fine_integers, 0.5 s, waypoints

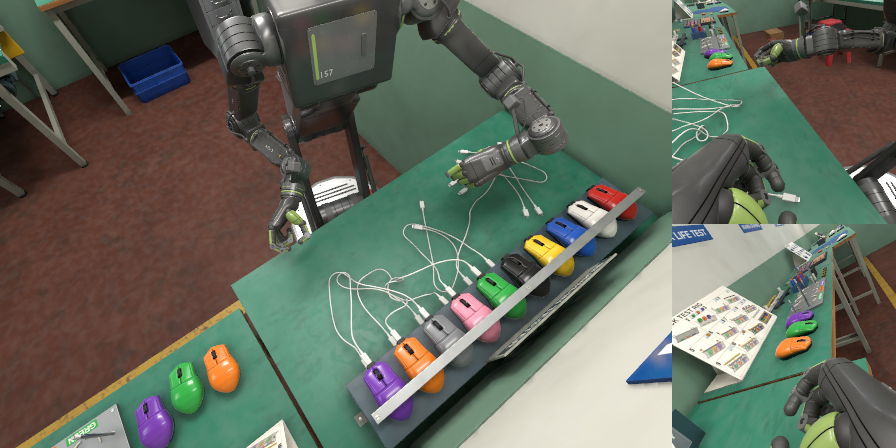R 408 -259 105, 92 16 -35, 17 -99 -1, 10, tips 17 29 107, 18 65 108, 6 43 74, -10 40 66, -22 39 59. L 366 211 141, -50 -9 -86, -18 98 0, 9, tips 18 -30 106, 18 -65 108, 6 -43 74, -10 -40 66, -22 -39 60. Base. Camera 778 -252 855, -47 13 -87, 36 93 -5
40783,-25890,10539,-24902,-2073,-17256,996,1747,2906,10658,1761,6481,10773,578,4324,7370,-998,3985,6644,-2154,3873,5946,36594,21090,14067,2359,-26043,637,928,1765,-2979,10621,1807,-6471,10778,625,-4343,7429,-963,-4015,6630,-2151,-3906,5986,0,0,0

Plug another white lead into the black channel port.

40838,-26034,10477,-24897,-2063,-17252,1020,1737,2853,10602,1756,6435,10765,569,4333,7390,-1002,3977,6646,-2132,3882,5943,38393,13754,4532,-3726,-25937,-1031,893,1766,-2960,10631,1805,-6481,10784,643,-4404,7354,-963,-4017,6637,-2141,-3919,5912,-13,13,1
